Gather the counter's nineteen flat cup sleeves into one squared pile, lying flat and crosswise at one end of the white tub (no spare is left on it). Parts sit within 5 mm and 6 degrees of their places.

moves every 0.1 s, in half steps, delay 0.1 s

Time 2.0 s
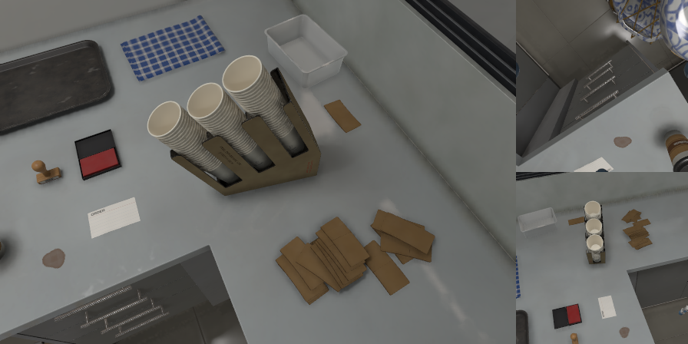C559 R364641238500600501427500568142t500418647i571541647m429541647e286596222

hold
B501496499
B503487497
B506474494
B508462491
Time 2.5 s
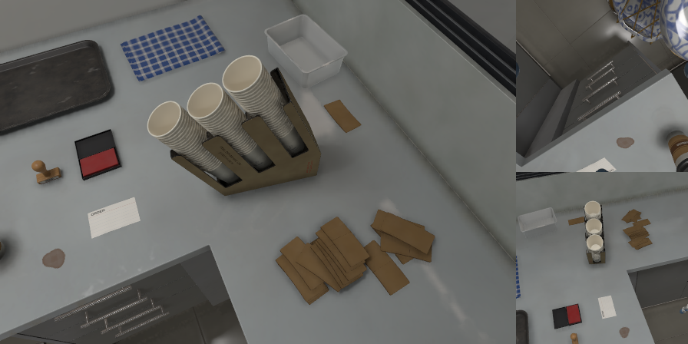C559 R369641235501600501428500569142t500418647i571541647m429541647e291596219

B510452488
B511446486
B512442485
B513441486
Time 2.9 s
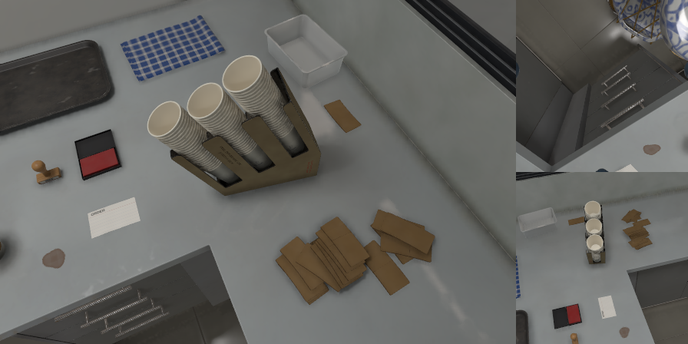C559 R389641219500600501430500572142t500418647i571541647m429541647e310596206

B512444487
B511451488
B508461490
B506472493
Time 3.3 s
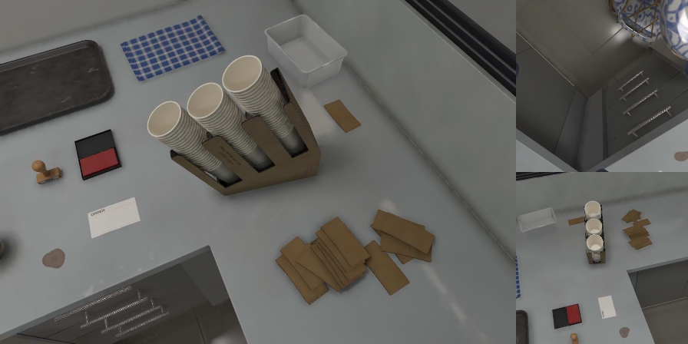C559 R407641204500600501433500574142t500418647i571541647m429541647e328596194

B503485496
B503495498
B506498499
B511497498
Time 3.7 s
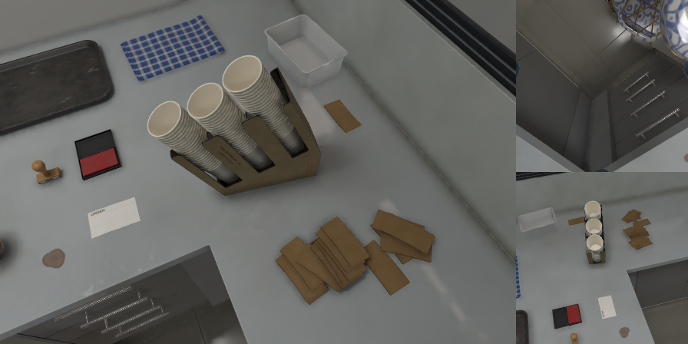C559 R410641202501600501434500575142t500418647i571541647m429541647e332596192

B517495496
B522494494
B528492493
B532491491
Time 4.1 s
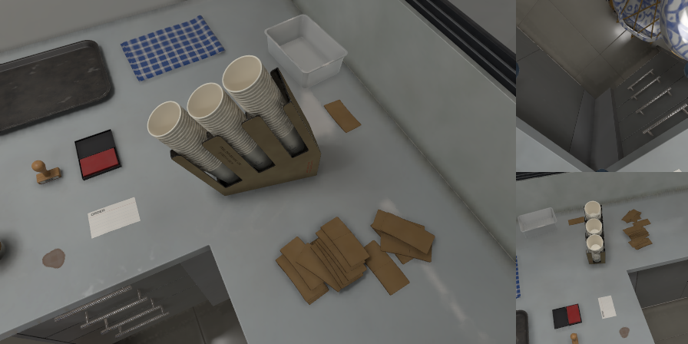C559 R419641204500600501435500576142t500418647i571541647m429541647e340596196

B537489490
B540488489
B544486489
B547486488
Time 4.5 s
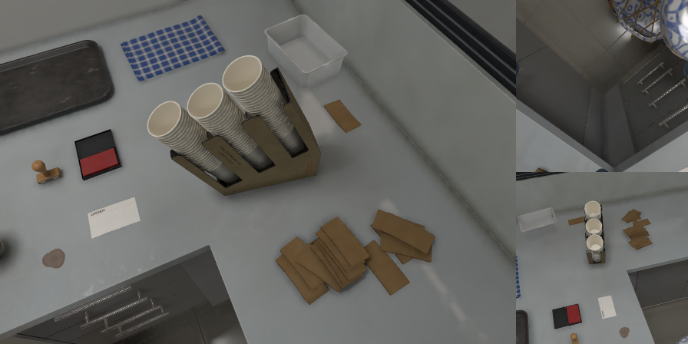C559 R436641208500600501437500578142t500418647i571541647m429541647e356596202

B549485487
B551484487
B552484487
B552484486
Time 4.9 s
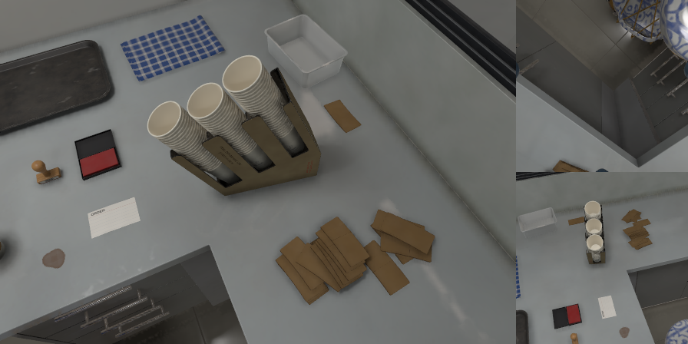C559 R457641213500600501440500580142t500418647i571541647m429541647e377596210

B553484486
B552484486
B550484487
B548485487
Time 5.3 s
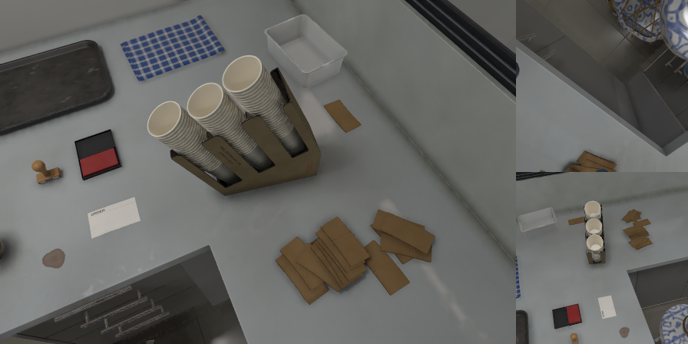C559 R478641216500600501443500582142t500418647i571541647m429541647e398596216

B546486488
B543487489
B539488490
B534490491
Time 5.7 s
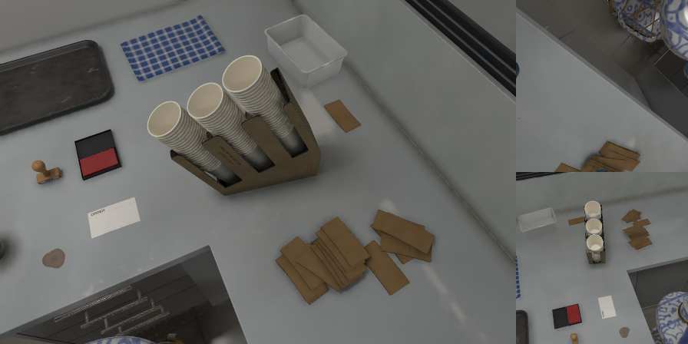C559 R497641219500600501446500584142t500418647i571541647m429541647e417596221

B530491492
B526492494
B521494495
B515496496
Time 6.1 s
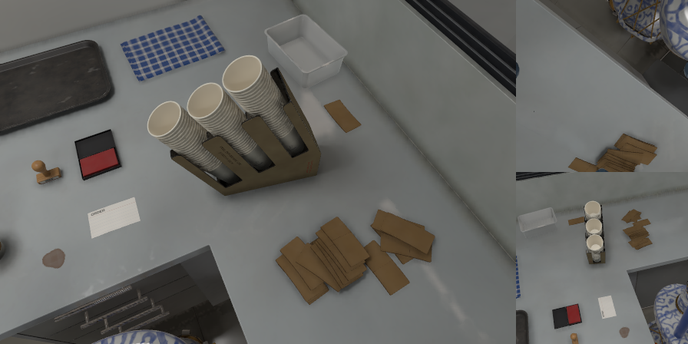C559 R508641220500600501448500585142t500418647i571541647m429541647e428596224

B509497497
hold
hold
hold
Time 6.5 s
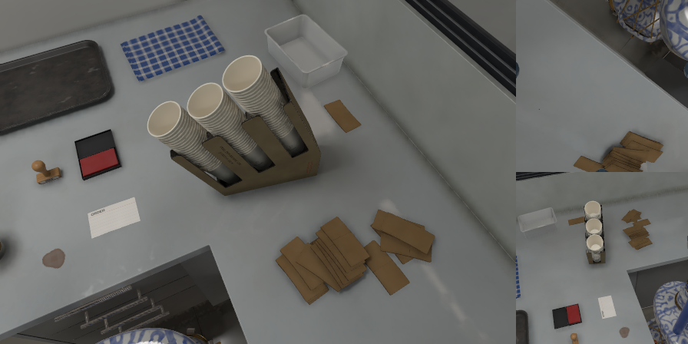C559 R510641220500600501448500585142t500418647i571541647m429541647e430596225

hold
hold
B501500504
B504500513
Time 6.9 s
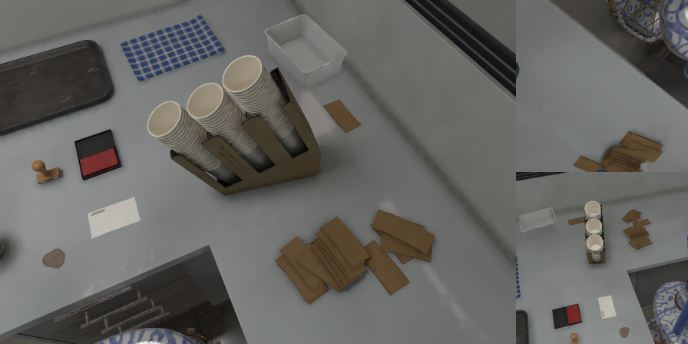C559 R510641221501600501448500585142t500418647i571541647m429541647e430596225

B508499525
B512499538
B516499550
B520499560
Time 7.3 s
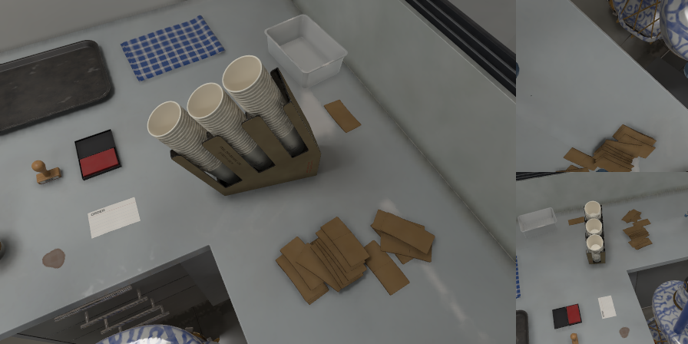C559 R513641232500600501439500580142t500418647i571541647m429541647e434596228

B522499569
B524499575
B525499578
B526499580
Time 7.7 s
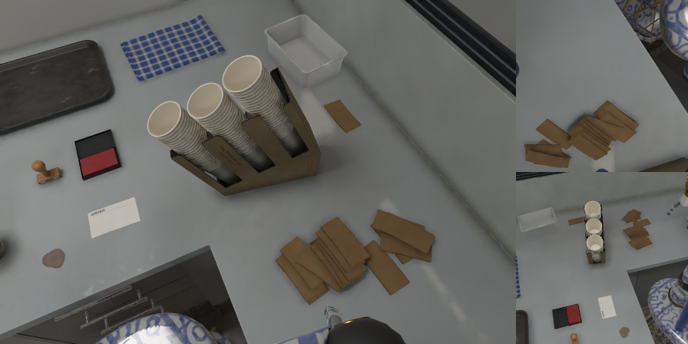C559 R517641257500600501424500565142t500418647i571541647m429541647e440596237

B525499579
B524499575
B522499569
B520499561
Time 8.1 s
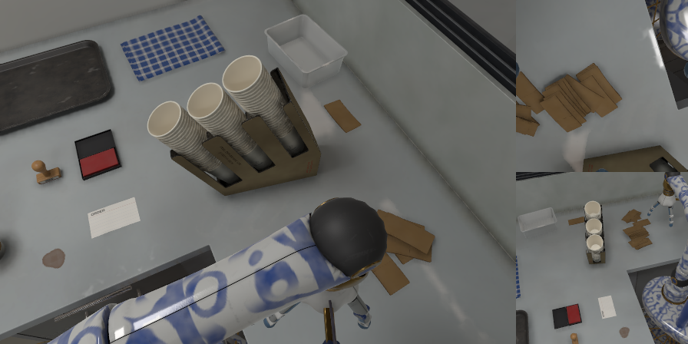C559 R515641283500600501412500547142t500418647i571541647m429541647e444596247

B517498551
B513499540
B509499528
B504500514
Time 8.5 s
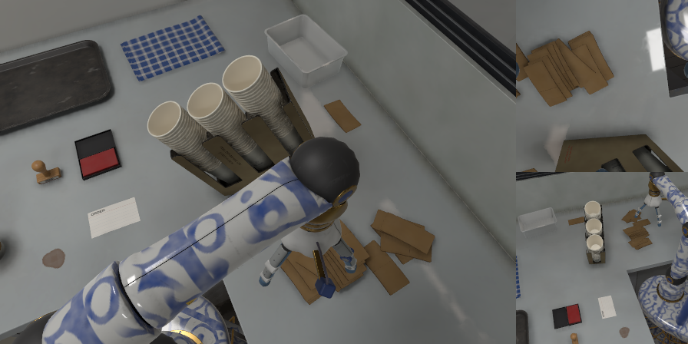C559 R512641298500600501407500536142t500418647i571541647m429541647e446596253

hold
hold
hold
hold
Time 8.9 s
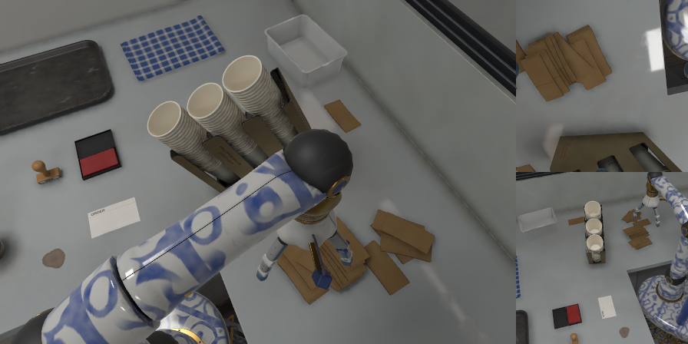C559 R511641298500600501406500535142t500418647i571541647m429541647e446596253

hold
R508512514505504507500t500501500i499500500m501500500
R519526533511506512500t500507500i494497500m506497500
R531540551515510518500t500512500i490494500m510494500
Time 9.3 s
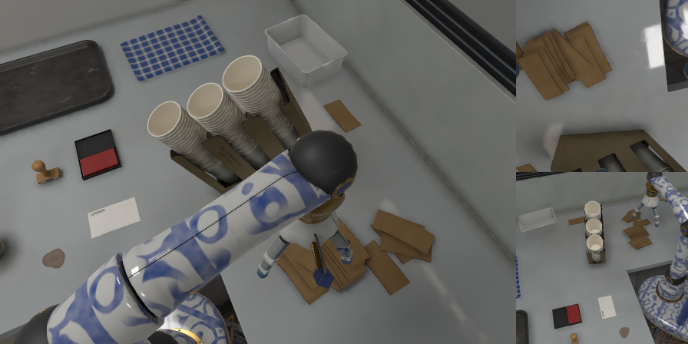C559 R513644301496600504407495537142t500421647i568540647m432540647e448596256

R538550561519512523500t500511500i491494500m509494500
R541556569521514527500t500508499i491495499m509495499
R542558571522514528500t500506500i491495500m509495500
R541558572521514529500t500505500i490495500m510495500
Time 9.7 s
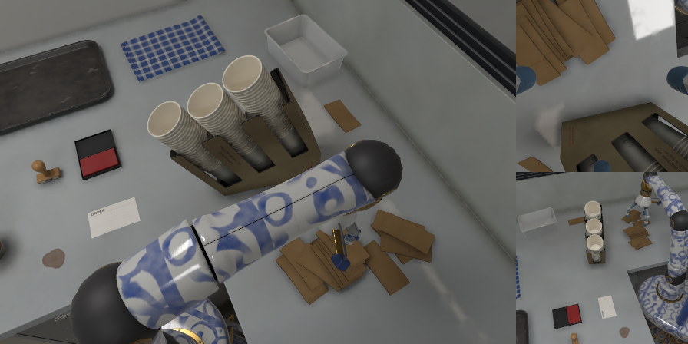C559 R521655316478596519414472543114t500434647i556532647m444532647e461599268

R542560571521514529500t500506500i490494500m510494500
R543560572521514529500t500507500i490494500m510494500
R543560572519514531500t500508500i490494500m510494500
R541560572519514531500t500508500i496498500m504497500
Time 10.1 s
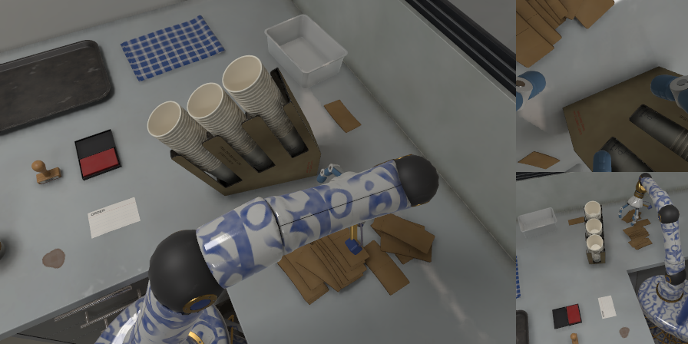C559 R529667331461586533427449546090t500442647i543525647m456525647e478608279

R541560572519514531500t500508500i496498500m504497500
R538558571518512529500t500508500i497498500m503498500
R534556569515510528500t500499500i499499500m502499500
R523552564513508522500t500505499i489493498m511494498
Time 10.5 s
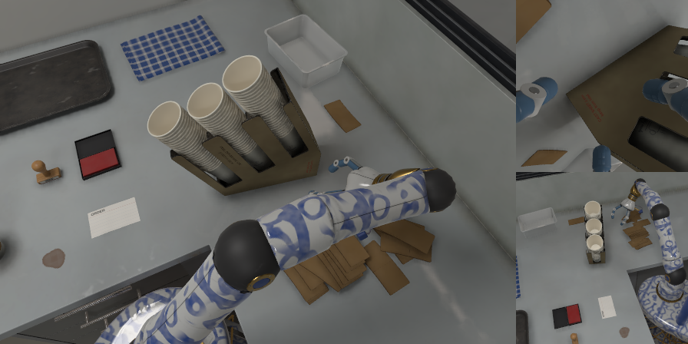C559 R536678346447572545444430544078t500450647i540523647m460523647e495622287

R513546557509506516500t500502500i499499500m501500500
R502536548507504510500t500505500
R497530541503504505500
R493524535
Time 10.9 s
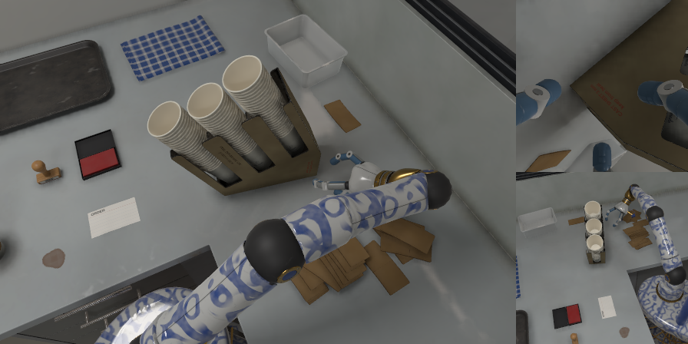C559 R538686356443565550451424543073t500454647i538522647m462522647e501631291

R492522530501502502500
R492520527
R494518526
R491518526
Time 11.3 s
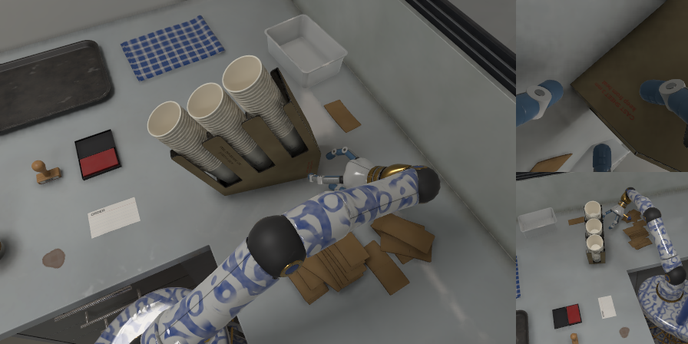C559 R536691362442564551452423543073t500455647i539522647m462522647e502633294

R493516525
R493516525
R493514522
R495510513
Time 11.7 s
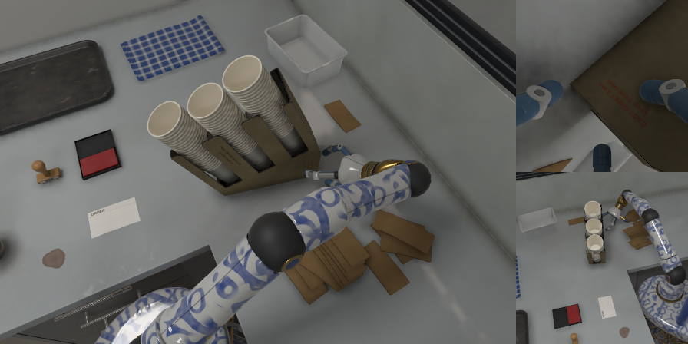C559 R534694367442564551452423543073t500455647i539522647m462522647e502636296

hold
hold
hold
R496498501
R490496502
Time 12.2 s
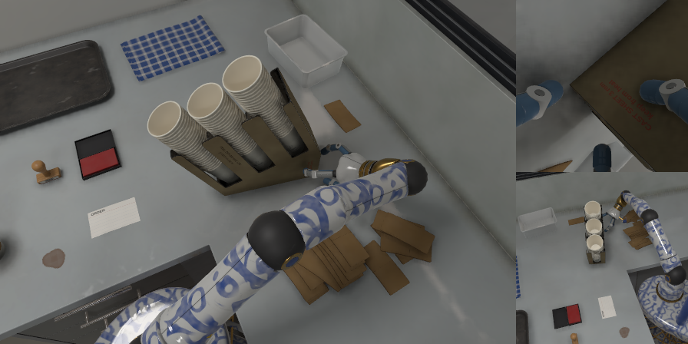C559 R534695368442564551452423543073t500455647i539522647m462522647e501636297

R486496505
R485498506
R483498504
R482496503
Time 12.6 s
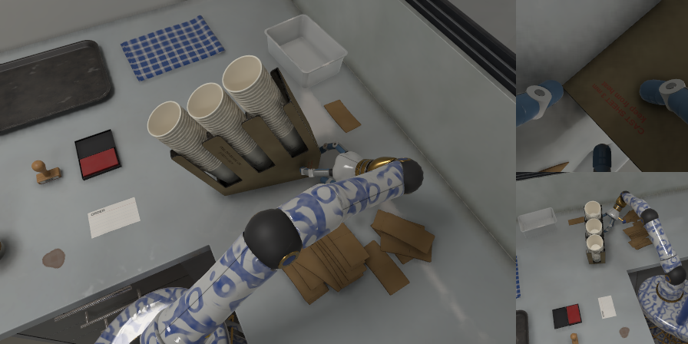C559 R531694369442564551452423543073t500455647i539522647m462522647e499633297

R480498499
R477500499i500501500
R473500500
R471500501m505502500
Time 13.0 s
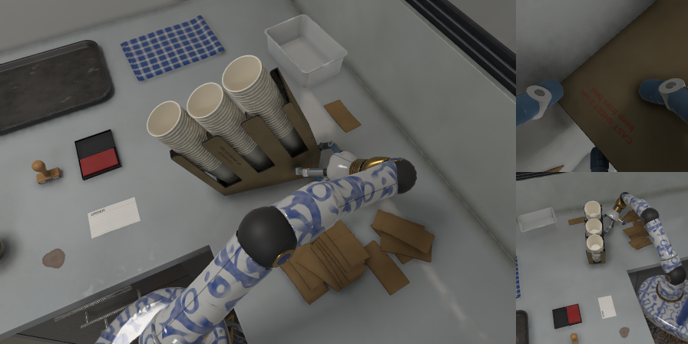C559 R528694369443564551453423543076t500455647i539522647m457521647e496629296

R473498500m506502500e479484505
R474500498m507502500
R476500500
R477498499m508502499
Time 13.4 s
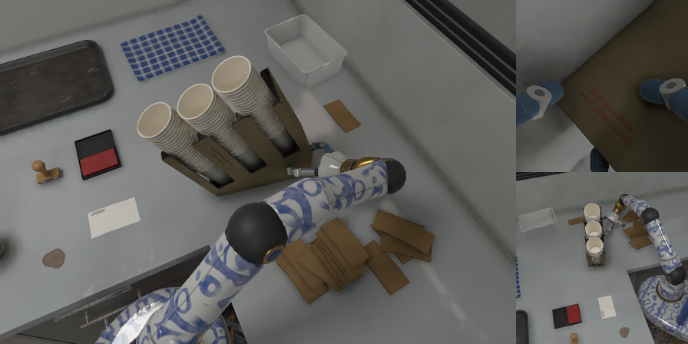C559 R522694369443564551453423543076t500455647i539522647m458522647e493626296

R484498499i499501500
Rm508502499
Rm508502499
hold
